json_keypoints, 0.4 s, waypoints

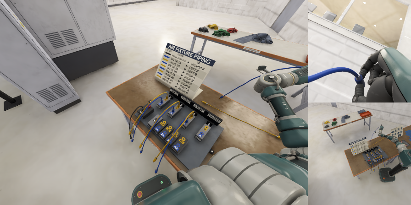R 184 -849 1238, -35 -89 -29, -19 -24 95, 1, tips 16 35 106, 19 59 109, 6 44 67, -10 40 61, -20 37 57. Base. Head -23 50. Camera 121 -37 1503, 59 -24 -77, -39 -92 0
{"arm": {"points": [226.1, -742.5, 1273.0, 185.9, -846.7, 1227.8, 182.0, -851.8, 1248.0], "thumb": [15.8, 35.3, 105.9], "index": [18.5, 59.3, 109.0], "middle": [6.2, 43.7, 67.4], "ring": [-9.6, 40.4, 60.7], "little": [-19.6, 36.7, 57.0]}, "base": [0.0, 0.0, 0.000], "head": [-0.398, 0.880]}

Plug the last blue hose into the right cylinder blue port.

{"arm": {"points": [226.0, -742.5, 1315.0, 185.8, -846.8, 1270.2, 182.1, -851.7, 1289.5], "thumb": [20.8, 57.1, 91.4], "index": [23.5, 35.7, 91.1], "middle": [6.1, 43.8, 67.4], "ring": [-9.8, 40.6, 60.5], "little": [-18.8, 36.7, 57.2]}, "base": [0.0, 0.1, 0.000], "head": [-0.397, 0.878]}
